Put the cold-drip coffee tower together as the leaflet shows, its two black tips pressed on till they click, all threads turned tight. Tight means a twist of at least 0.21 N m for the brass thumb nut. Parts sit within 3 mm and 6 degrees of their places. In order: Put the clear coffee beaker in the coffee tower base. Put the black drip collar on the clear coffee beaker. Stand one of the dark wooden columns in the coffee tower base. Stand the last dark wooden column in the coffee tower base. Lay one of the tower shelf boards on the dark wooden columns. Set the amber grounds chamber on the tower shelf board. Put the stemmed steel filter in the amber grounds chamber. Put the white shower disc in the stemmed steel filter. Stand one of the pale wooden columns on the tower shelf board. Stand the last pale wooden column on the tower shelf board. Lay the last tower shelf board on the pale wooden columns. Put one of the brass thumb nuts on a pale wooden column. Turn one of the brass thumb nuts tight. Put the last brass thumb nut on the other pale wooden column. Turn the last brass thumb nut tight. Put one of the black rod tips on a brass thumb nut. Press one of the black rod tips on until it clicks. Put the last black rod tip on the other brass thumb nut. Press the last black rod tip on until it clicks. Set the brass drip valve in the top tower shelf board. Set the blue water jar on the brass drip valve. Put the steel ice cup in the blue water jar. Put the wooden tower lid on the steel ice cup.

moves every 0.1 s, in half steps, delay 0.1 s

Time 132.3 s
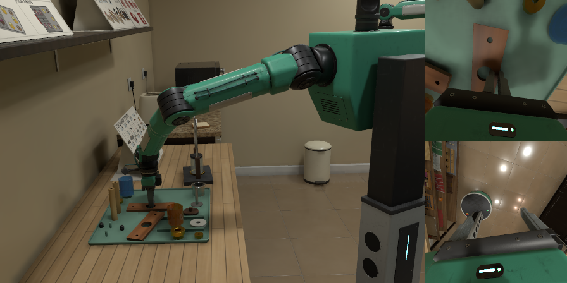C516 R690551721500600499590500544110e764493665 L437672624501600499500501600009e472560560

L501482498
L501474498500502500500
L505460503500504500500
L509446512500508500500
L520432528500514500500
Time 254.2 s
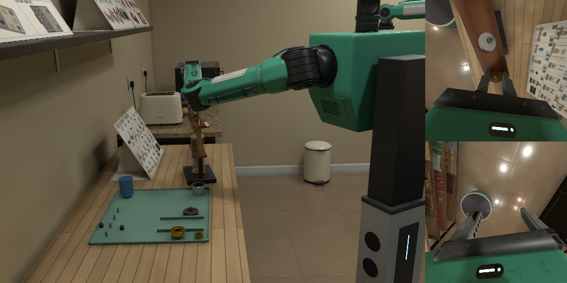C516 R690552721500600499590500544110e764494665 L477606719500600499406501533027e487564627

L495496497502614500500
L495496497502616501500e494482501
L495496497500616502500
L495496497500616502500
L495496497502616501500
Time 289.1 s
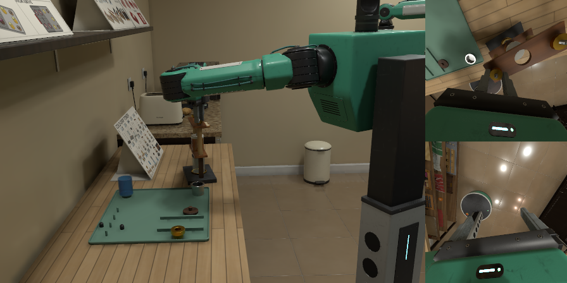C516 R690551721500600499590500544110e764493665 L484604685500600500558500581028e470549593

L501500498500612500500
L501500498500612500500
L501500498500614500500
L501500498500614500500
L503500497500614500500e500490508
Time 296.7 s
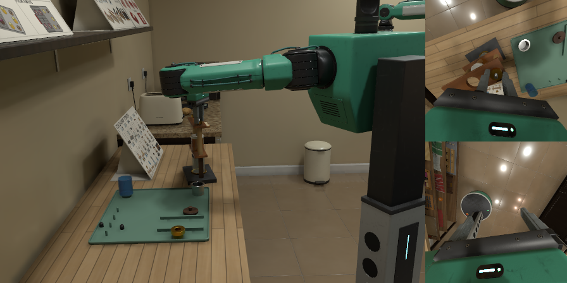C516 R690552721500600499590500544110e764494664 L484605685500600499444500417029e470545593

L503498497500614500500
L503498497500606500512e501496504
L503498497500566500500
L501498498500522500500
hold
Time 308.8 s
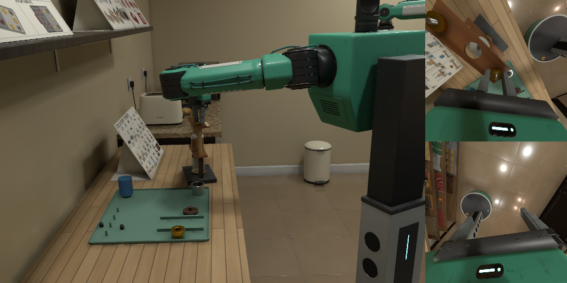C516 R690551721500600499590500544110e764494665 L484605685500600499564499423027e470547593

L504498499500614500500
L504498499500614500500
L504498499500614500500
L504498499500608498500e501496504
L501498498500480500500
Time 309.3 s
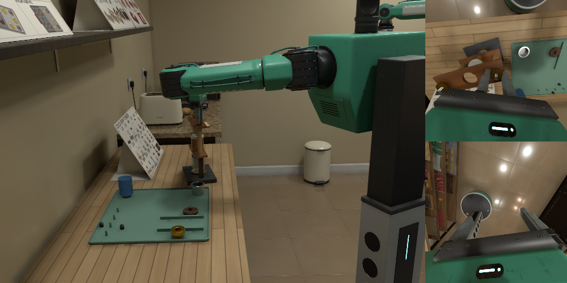C516 R690551721500600499590500544110e764494664 L484606685500600499465499406027e470546593

hold
hold
hold
hold
L501498498500498500514
hold
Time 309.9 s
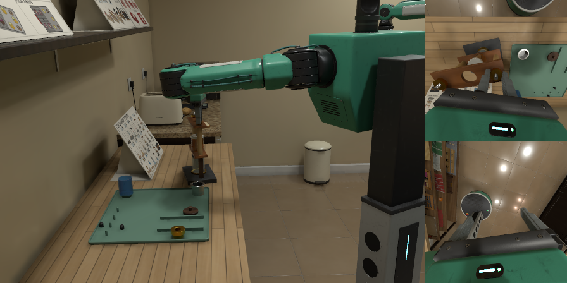C516 R690552721500600499590500544110e764494665 L484606685500600499481499402027e470546593

hold
L500498498
L500496498
L500482498
L501466496
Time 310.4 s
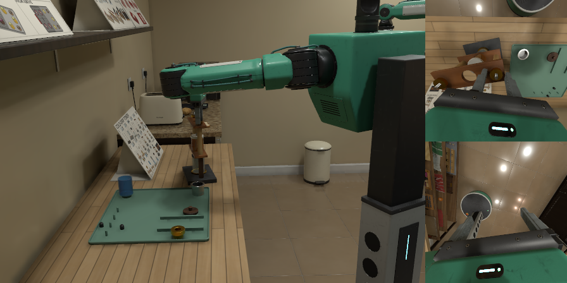C516 R690552721500600499590500544110e764494665 L484605685500600499482499402041e470546593

L495460487500496500500
L488462476500490500490
L477478460500480500500
L467496444502472500500
L456518427502458500500
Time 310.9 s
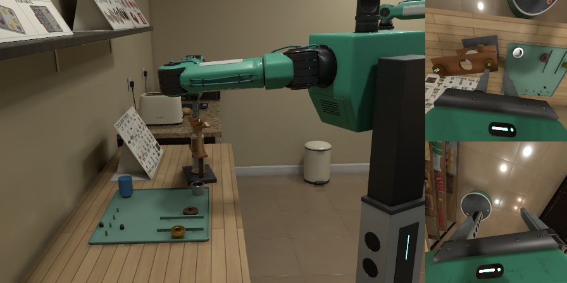C516 R690552721500600499590500544110e764494665 L480597679500600499493499400031e469543588

L449534414500446500500
L443546407500432500500
L443552405500422498500
L443554407500416498500
L446552411502414500500
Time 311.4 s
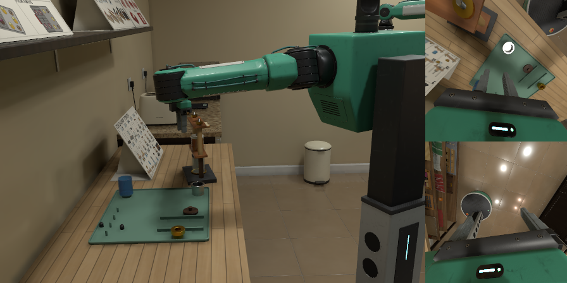C516 R690551721500600499590500544110e764494665 L466608655501600500552499414031e469544565

L449550414502414500500
L449548416500414500500
L450548418500414500500
L452546419500414500500
L452546419500414500500
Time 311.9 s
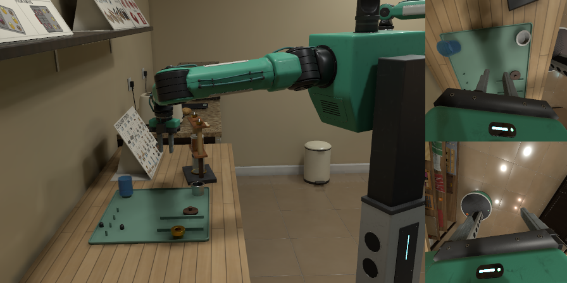C516 R690551721500600499590500544110e764494665 L452622632500600501598500480031e472542546

L452546419500414500500
L450546418500414500500
L449548416500414500500
L449550414500414500500
L447550413500414500500
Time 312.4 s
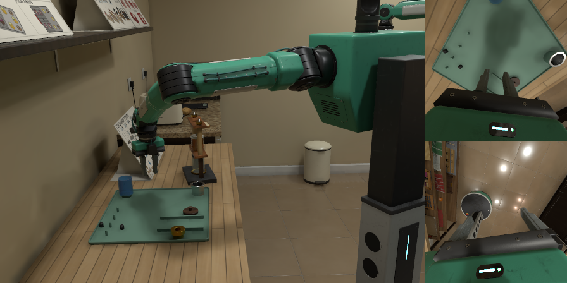C516 R690551721500600499590500544110e764494665 L438636609500600500581500558031e476539536

L446554409500416500500
L445556405500420500500
L445556407500430500500
L450558418500440500500
L463558437500454502500
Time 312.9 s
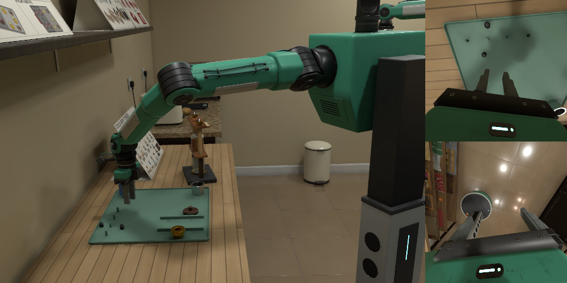C516 R690551721500600499590500544110e764494665 L423652584501600500520500598031e477539534

L476554457500468502500
L488544476500484500500
L498532492
L502516500
L504504499
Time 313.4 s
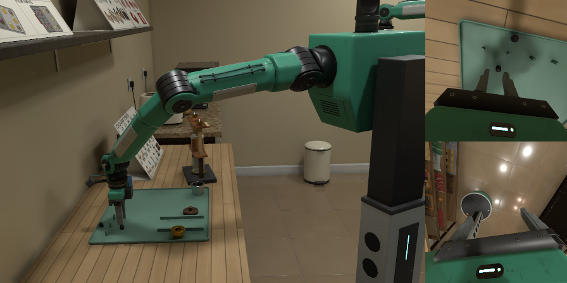C516 R689551721500600499590500544110e764494665 L418665576501600500500500600031e475545539

hold
hold
hold
hold
L502496501
hold
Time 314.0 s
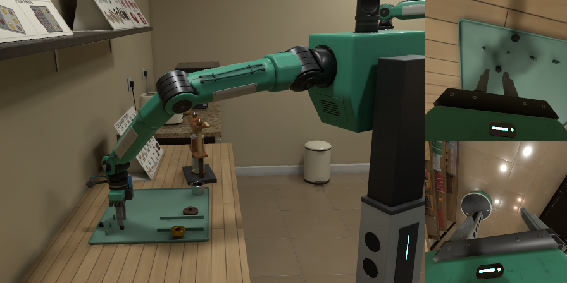C516 R690551721500600499590500544110e764494665 L418665576500600500500500600031e475546540

L502496501
hold
hold
hold
L500506502
L497516505
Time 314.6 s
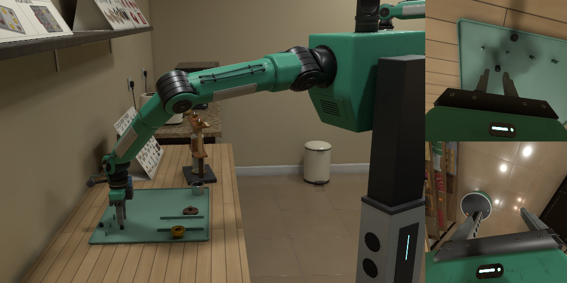C516 R690551721500600499590500544110e764494665 L418665577500600500500500600031e475546540

L497522505
L500524502
L502520500
L502514500
hold
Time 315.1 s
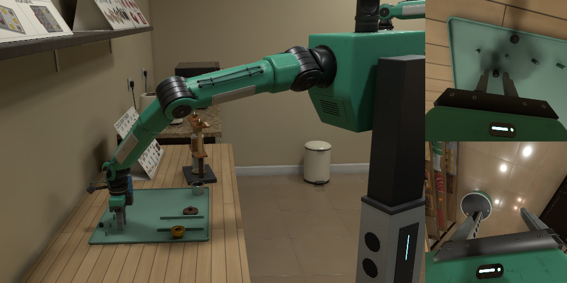C516 R689551721500600499590500544110e764494665 L417671578500600500500500600031e474550543

L502500500500500500469
hold
hold
hold
L501496498
L501492498
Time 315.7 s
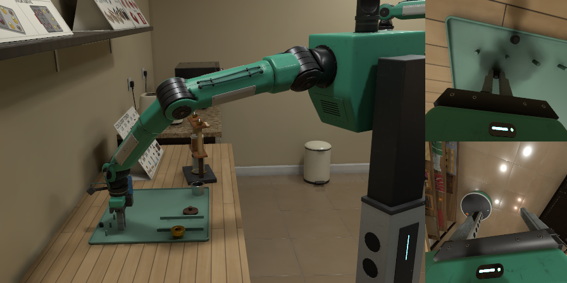C516 R690551721500600499590500544110e764494665 L417672578500600500500500600014e474551544

L502488500
L502482500
L502476500
L502462501
L506450507
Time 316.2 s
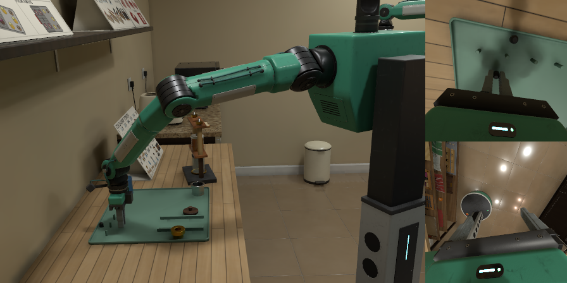C516 R690551721500600499590500544110e764494665 L417668578500600500500500600014e474549542

L514440521
L524438543
L536438567
L543440586
L548444597
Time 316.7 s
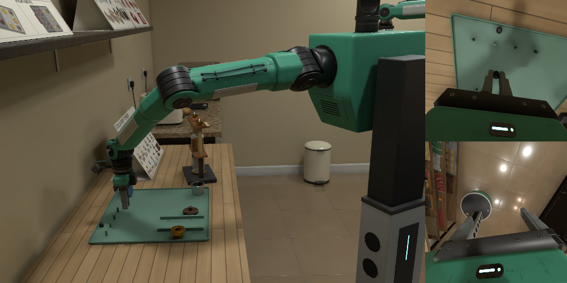C516 R690551721500600499590500544110e764494665 L422653587500600500500500600014e476541537

L551448602
L554450604
L551448602
L551448602
L551450602
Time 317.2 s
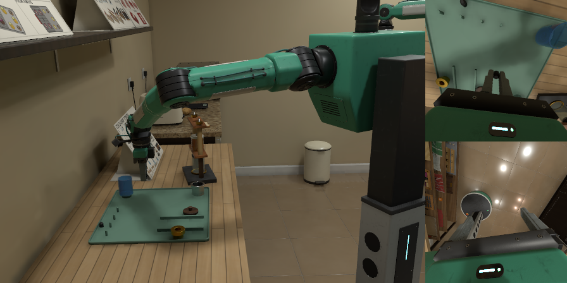C516 R690551721500600499590500544110e764494665 L435639615500600500500500600014e474543542

L551450602e485514555
L551450602
L551448602
L553450602
L551450602
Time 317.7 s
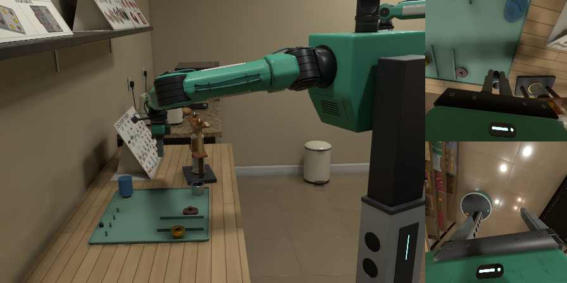C516 R690551721500600499590500544110e764494665 L448626644500600500500500600014e470548557

L551450601
L551450602
L551448602
L551448602e507500601
L551450602e513494606
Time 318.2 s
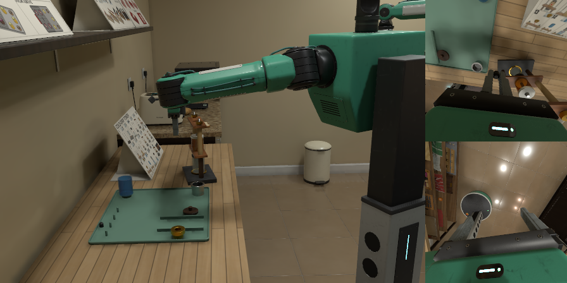C516 R690551721500600499590500544110e764494665 L461612673500600500500500600014e469551581

L551450602e519490605
L551450601
L550450597
L546454589
L536464577
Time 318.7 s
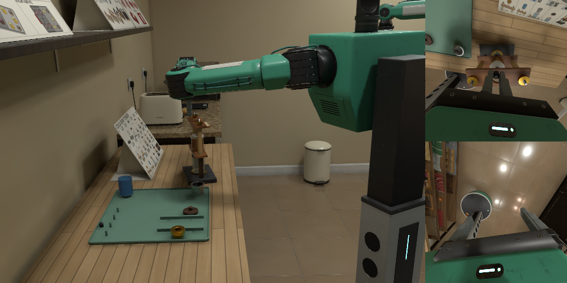C516 R690552721500600499590500544110e764494665 L474599702500600499500501600014e474549609

L527476565
L512492548
L498508532
L487516516
L485520504
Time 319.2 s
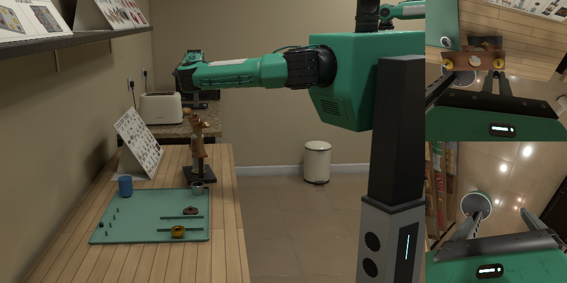C516 R690552722500600499590500544110e764494665 L480595719500600499500501600014e482547626

L489514497
hold
hold
hold
hold
hold
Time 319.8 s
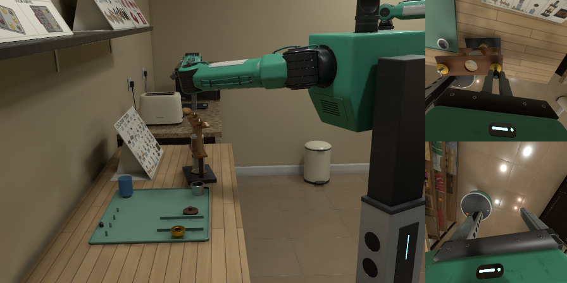C516 R690552721500600499590500544110e764494664 L478598720500600500500500600014e482548627

L499498494
hold
hold
hold
L500500498
L497502497
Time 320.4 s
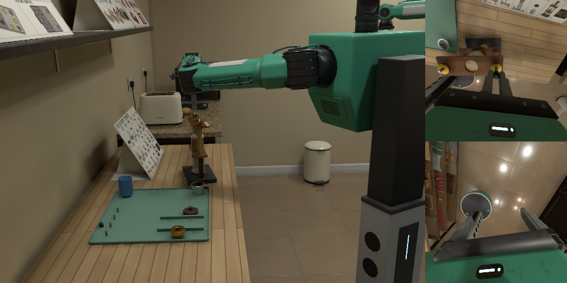C516 R690552721500600499590500544110e764494665 L477598720500600500500500600014e482548626

L497504497
L497504497498500500500
L499506496
L499506496500500500500
L499506496
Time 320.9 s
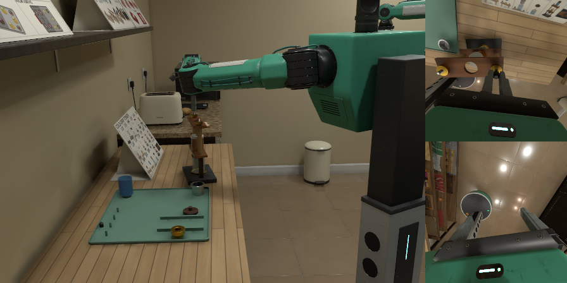C516 R690552721500600499590500544110e764494665 L477600719500600499500501600014e483549627

L499506496
L499508496e502500501
L499510496e503500503
L499508496e503502503
L499508496e503504505
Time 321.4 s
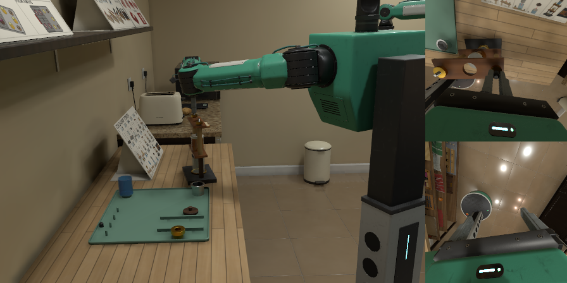C516 R690552721500600499590500544110e764494665 L477602719500600499501501600014e482549626

L499498496
hold
hold
hold
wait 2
L499504496
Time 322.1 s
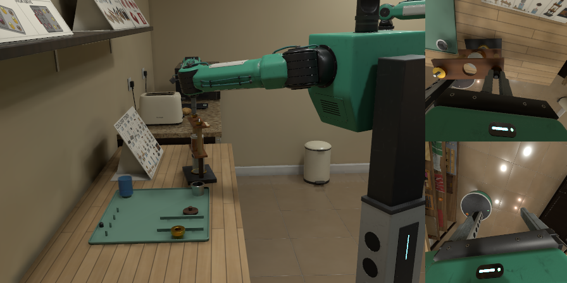C516 R690552721500600499590500544110e764494665 L477602719500600499500501600014e482549626

L499510496
L499514496
L497518497
hold
hold
L497512497
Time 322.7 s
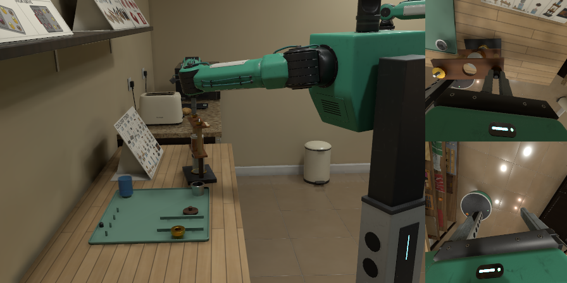C516 R690552721500600499590500544110e764494665 L477602719500600500500500600014e483549627

L499506496
L499502496
L499500496
hold
hold
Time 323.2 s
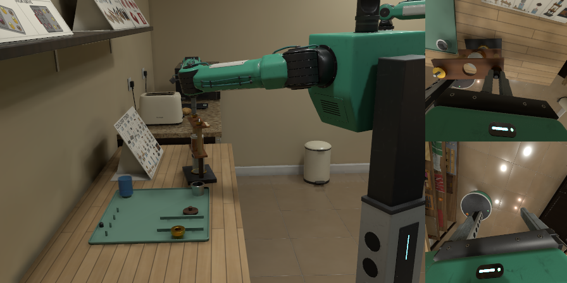C516 R690552722500600499590500544110e764494665 L477602719500600499500501600014e483549627

L499498496500500500511
hold
hold
hold
L501492498
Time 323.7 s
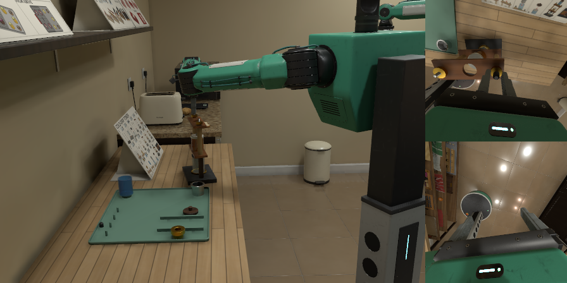C516 R690552721500600499590500544110e764494665 L477602719500600499500501600025e482549627

L500480498
L500474498
L501478496
L501486496
hold
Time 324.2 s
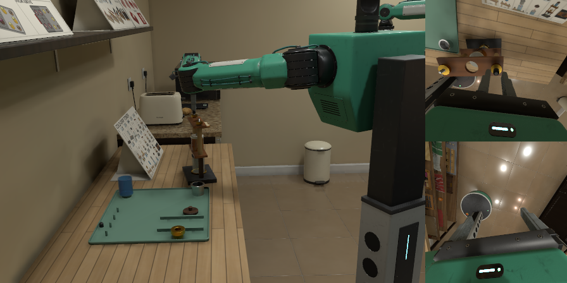C516 R690552721500600499590500544110e764494665 L477597719500600499500501600025e482548627

hold
L500500498500500500475
hold
hold
hold
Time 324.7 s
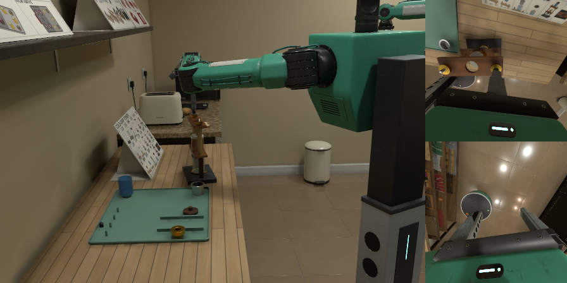C516 R690552721500600499590500544110e764494665 L477597719500600499500501600000e482547627

hold
L499504496
L501510496
L501512496
L500514498
L499522496
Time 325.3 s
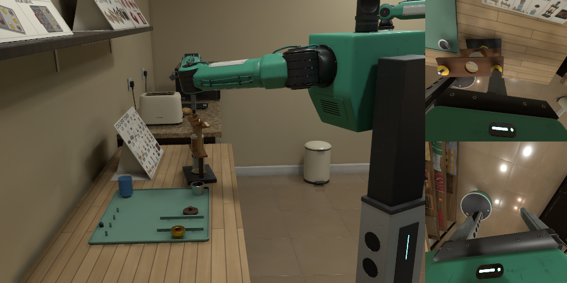C516 R690551721500600499590500544110e764494665 L477598719500600499500501600000e482548627

L499528496
L499530496
L499528496
L499518496
L499506496
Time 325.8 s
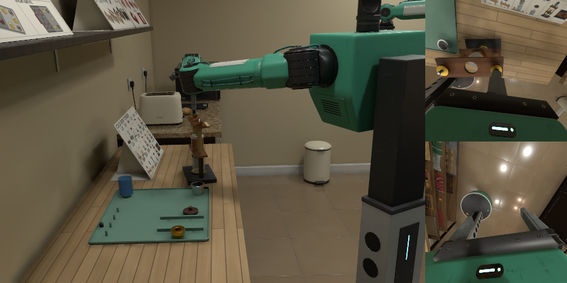C516 R690552721500600499590500544110e764494665 L477599719500600500500500600000e482548627

L499498496
L499490496
hold
L501492496
hold
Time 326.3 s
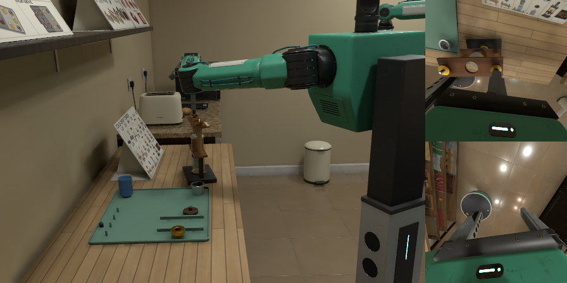C516 R690552722500600499590500544110e764494665 L477598719500600499500501600000e482548627

hold
L500498498500500500525
hold
hold
L501498498
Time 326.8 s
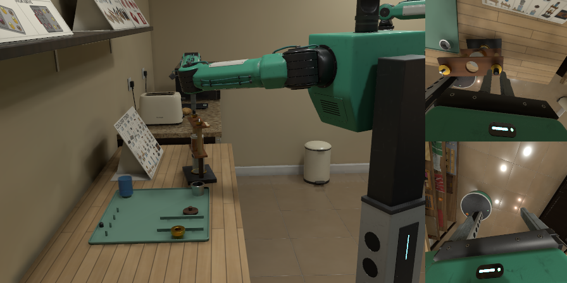C516 R690552721500600499590500544110e764494665 L477597719500600499500501600025e482548627

L501500498
L501508498
L499518496
L499522496
L499518496
